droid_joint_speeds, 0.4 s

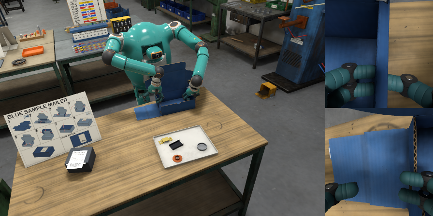R joints 95 45 -95 95 99 -83 -14, 421 -154 890, -17 -21 -96, 15 96 -23, 47, tips 0 -33 129, 12 32 131, -12 31 131. L joints 85 28 -88 55 109 -96 -57, 448 121 842, -49 8 -87, 16 99 0, 5, tips 0 11 127, 12 -10 129, -12 -11 128. Torso joints 486. Base. Camera 1585 -542 1739, -75 30 -59, 41 91 -7

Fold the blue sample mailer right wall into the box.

[0.00, 0.00, 0.00, 0.00, 0.00, 0.00, 0.00, 0.61, 0.000, 0.000, 0.000, 0.000, 0.000, 0.000, 0.000, 0.000, 0.000, -0.01, -0.01, 0.00, -0.01, -0.01, 0.01, -0.01, 1.00, 0.000, 0.000, 0.000, 0.000, 0.000, 0.000, 0.000, 0.002, -0.001, -0.001, 0.000, 0.000, 0.000]
